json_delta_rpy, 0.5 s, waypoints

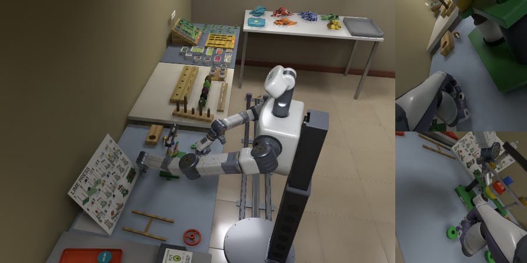R 437 -98 807, 0 0 -100, 76 65 0, 0, tips 21 44 80, 18 48 125, 6 43 74, -10 40 67, -22 39 60. L 731 78 757, 18 7 -98, -36 93 0, 9, tips 18 -29 106, 18 -62 107, 6 -44 72, -10 -40 64, -21 -39 58. Base. Camera 26 1223 2088, 25 -75 -62, -94 -33 2

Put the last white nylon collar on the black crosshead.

{"right": {"position": {"x": -0.1, "y": 0.0, "z": 0.1}, "thumb": {"thumb_x": 0.6, "thumb_y": 0.0, "thumb_z": 0.2}, "index": {"index_x": -0.9, "index_y": 0.3, "index_z": 0.4}, "middle": {"middle_x": 0.1, "middle_y": -0.2, "middle_z": 0.4}, "ring": {"ring_x": 0.0, "ring_y": 0.0, "ring_z": -0.1}, "little": {"little_x": 0.4, "little_y": 0.0, "little_z": 0.5}}, "left": {"position": {"x": -0.1, "y": -0.2, "z": 0.0}, "grip": 0.00, "thumb": {"thumb_x": -0.5, "thumb_y": -2.8, "thumb_z": -0.7}, "index": {"index_x": 0.8, "index_y": 3.6, "index_z": -1.5}, "middle": {"middle_x": 0.0, "middle_y": 0.0, "middle_z": -5.7}, "ring": {"ring_x": 0.0, "ring_y": 0.1, "ring_z": -4.3}, "little": {"little_x": 0.7, "little_y": -1.0, "little_z": -4.1}}}
